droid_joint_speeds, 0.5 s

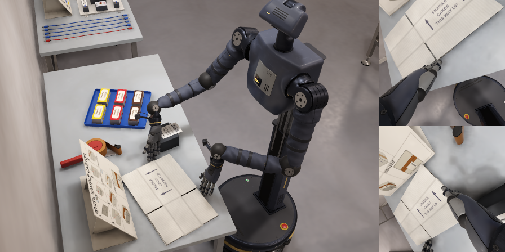R joints 18 22 -12 67 65 -70 69, 541 -180 103, 1 96 -26, 37 -25 -90, 28, tips 56 104 74, 26 141 100, 5 153 102, -17 145 97, -40 124 84. L joints 10 12 -43 95 14 -92 49, 344 54 55, -56 -5 -83, -82 -8 57, 28, tips 55 -104 75, 26 -141 100, 3 -152 103, -17 -145 98, -39 -122 87. Torso joints 870. Base. Camera 1074 1051 1648, -35 -61 -71, -88 47 2

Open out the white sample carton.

[-0.01, -0.01, -0.01, 0.02, -0.01, 0.01, 0.02, 0.71, 0.000, 0.000, 0.000, 0.000, 0.000, 0.000, -0.002, 0.000, -0.001, 0.000, 0.000, 0.000, -0.002, -0.002, 0.000, 0.00, 0.00, 0.00, 0.00, 0.00, 0.00, -0.01, 0.70, 0.000, 0.000, 0.000, 0.000, 0.000, 0.000, 0.002, -0.001, -0.001, 0.000, 0.000, 0.000, 0.000, 0.000, 0.000, 0.000, 0.000, 0.000, 0.000]
